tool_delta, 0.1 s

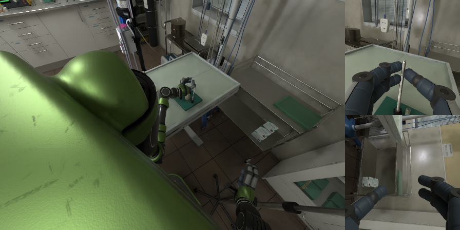R 341 615 104, 46 17 87, 8 -99 15, 49, tips 0 -34 145, 12 33 146, -12 33 146. L 131 591 672, 53 12 84, 85 -1 -53, 2, tips 0 10 146, 12 -9 147, -12 -9 146. Base. Head 52 57. Camera 742, 0 84 55, 100 0 0

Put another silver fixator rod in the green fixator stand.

R500500500t500500500i500500500m500500500 L500500500500500500502t500502499i500497500m500497500 B500500500
